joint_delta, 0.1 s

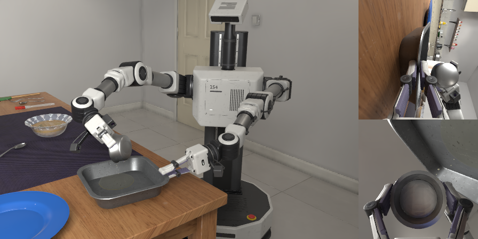R joints 114 20 40 67 -61 -150, 836 -312 104, 61 71 -36, -67 20 -72, 82. L joints 96 -22 22 96 -34 -12, 832 -180 44, 55 -81 -20, 12 -16 98, 5. Torso joints 388. Camera 1688 -40 474, -95 -11 -30, -12 99 1

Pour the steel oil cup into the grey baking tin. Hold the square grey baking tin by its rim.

R527478506389542533490 L505500506488498513495
